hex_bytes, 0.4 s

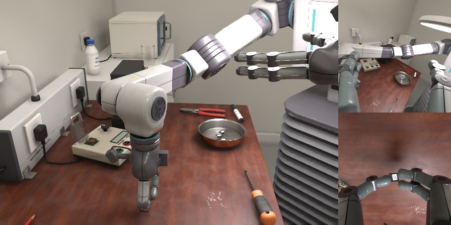R -50 470 545, 0 100 0, 8 0 100, 11, tips 0 -15 129, 12 13 130, -12 13 131. L 181 124 514, -47 7 88, 86 -20 48, 126, tips 0 75 145, 12 -74 147, -12 -74 147. Camera 508, 0 42 91, 100 1 0

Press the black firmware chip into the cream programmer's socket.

8648797957FB801839FFF800800800800800800800800800800800800800800800000800800800800800800800800800
